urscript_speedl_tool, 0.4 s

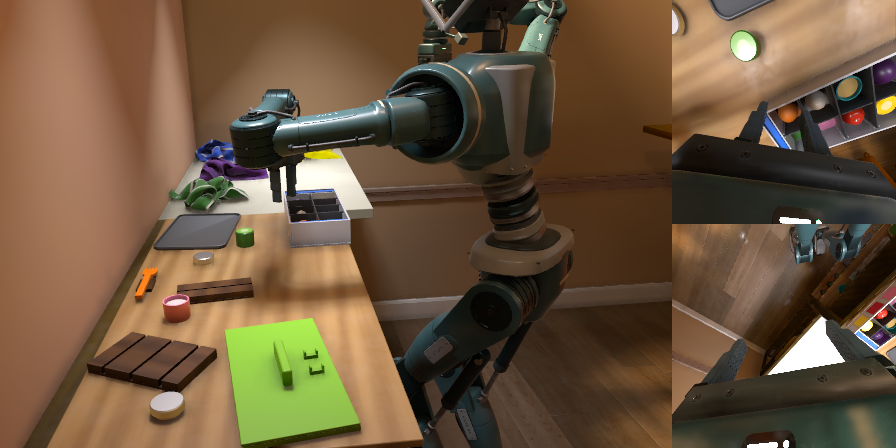R 263 170 1632, 0 100 0, -58 0 -82, 110. L -129 368 1315, 0 100 1, 53 -1 85, 44. Base. Camera 1332, -1 32 95, 100 2 0

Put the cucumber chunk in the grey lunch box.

speedl(in_tool([0.000, 0.000, 0.000, 0.00, 0.00, 0.00]), a=5) # right
rq_move(0) # right
speedl(in_tool([0.000, 0.000, 0.000, 0.00, 0.00, 0.00]), a=5) # left
rq_move(152) # left
set_base([-0.008, 0.008, 0.029])
